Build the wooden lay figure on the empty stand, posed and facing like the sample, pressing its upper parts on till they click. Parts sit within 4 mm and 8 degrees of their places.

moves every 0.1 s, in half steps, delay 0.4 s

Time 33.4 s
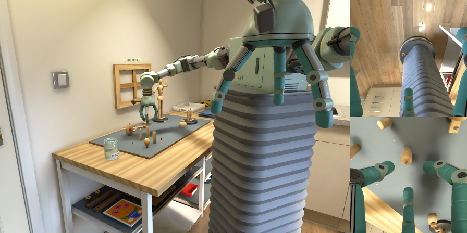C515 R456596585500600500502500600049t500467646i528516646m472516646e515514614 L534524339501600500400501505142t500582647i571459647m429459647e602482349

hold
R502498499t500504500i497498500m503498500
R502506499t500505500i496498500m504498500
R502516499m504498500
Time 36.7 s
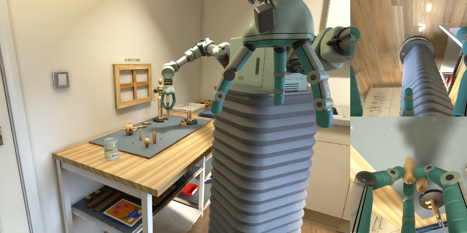C515 R490580620499600500502500600017t500485646i515509646m486508646e550484626 L534524339501600500400501505142t500582647i571459647m429459647e602482349

R608454605e582472488
R611454606500502500500e576476487
R608456605
R595464606500502500500
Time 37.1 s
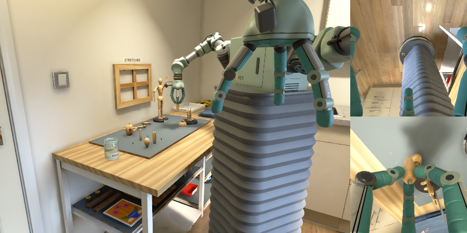C515 R506573636499600500502500600017t500485646i515509646m486508646e564476626 L534523339501600500400501505142t500582647i571459647m429459647e602482349

R574476603
R532506588
R496536568
R480556540
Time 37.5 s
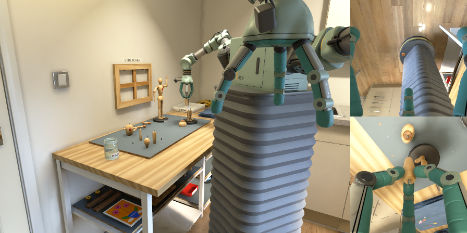C515 R521567653499600500503500600017t500485646i515509646m486508646e576473624 L534523339501600500400501505142t500582647i571459647m429459647e601482349

R483560522
R494544509
hold
hold
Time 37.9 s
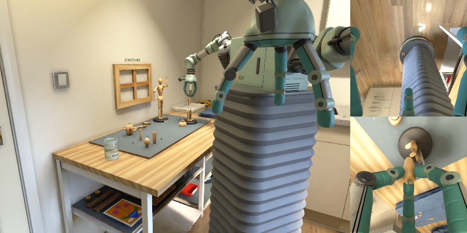C515 R524569664499600500504500600017t500485646i515509646m486508646e575476625 L534523339501600500400501504142t500582647i571459647m429459647e601482349

hold
R502498499
Ri487494493
hold
